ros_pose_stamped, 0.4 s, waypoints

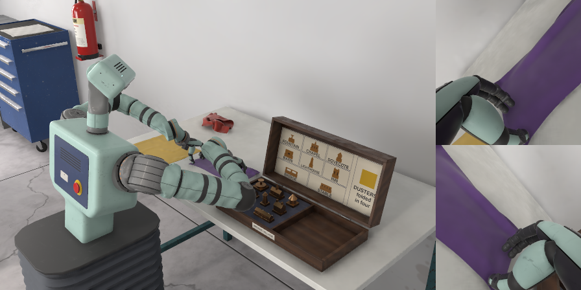R 565 -83 20, 11 0 -99, 99 0 11, 35, tips 12 16 104, 18 63 105, 3 63 105. L 557 139 19, 10 0 -99, -99 0 -10, 36, tips 13 -15 104, 18 -63 105, 3 -63 105. Base. Camera -559 -1291 953, 59 68 -43, 75 -66 -3
right_pose: {position: {x: 0.5655, y: -0.0833, z: 0.0200}, orientation: {x: 0.708, y: 0.705, z: 0.037, w: 0.039}}
right_gripper: {position: 0.0352}
right_thumb: {thumb_x: 0.0122, thumb_y: 0.0156, thumb_z: 0.1043}
right_index: {index_x: 0.0181, index_y: 0.0634, index_z: 0.1054}
right_middle: {middle_x: 0.0034, middle_y: 0.0633, middle_z: 0.1055}
left_pose: {position: {x: 0.5571, y: 0.1388, z: 0.0194}, orientation: {x: -0.705, y: 0.707, z: -0.035, w: 0.036}}
left_gripper: {position: 0.0360}
left_thumb: {thumb_x: 0.0127, thumb_y: -0.0148, thumb_z: 0.1042}
left_index: {index_x: 0.0178, index_y: -0.0634, index_z: 0.1054}
left_middle: {middle_x: 0.0032, middle_y: -0.0635, middle_z: 0.1053}
base: {forward: 0.0000, left: 0.0000, turn_left: 0.000}

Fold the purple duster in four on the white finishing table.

right_pose: {position: {x: 0.5655, y: -0.0825, z: 0.0160}, orientation: {x: 0.708, y: 0.705, z: 0.037, w: 0.039}}
right_gripper: {position: 0.0355}
right_thumb: {thumb_x: 0.0125, thumb_y: 0.0159, thumb_z: 0.1043}
right_index: {index_x: 0.0181, index_y: 0.0626, index_z: 0.1054}
right_middle: {middle_x: 0.0034, middle_y: 0.0629, middle_z: 0.1054}
left_pose: {position: {x: 0.5565, y: 0.1385, z: 0.0149}, orientation: {x: -0.702, y: 0.710, z: -0.039, w: 0.036}}
left_gripper: {position: 0.0357}
left_thumb: {thumb_x: 0.0128, thumb_y: -0.0152, thumb_z: 0.1050}
left_index: {index_x: 0.0178, index_y: -0.0637, index_z: 0.1054}
left_middle: {middle_x: 0.0032, middle_y: -0.0627, middle_z: 0.1053}
